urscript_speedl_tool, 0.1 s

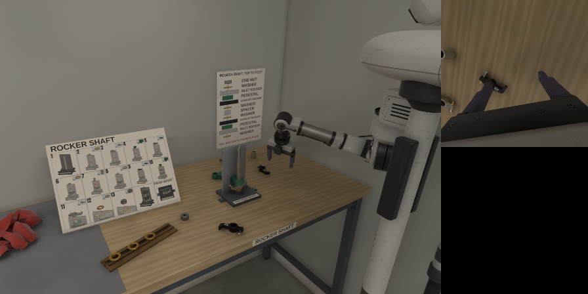R 279 582 1257, 8 95 31, 83 10 -55, 96. Base. Camera 654, 0 38 93, 100 -1 0

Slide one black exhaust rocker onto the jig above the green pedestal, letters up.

speedl(in_tool([-0.040, -0.118, 0.015, -0.51, 0.10, 0.97]), a=5)
rq_move(33)
set_base([0.000, 0.000, 0.00])
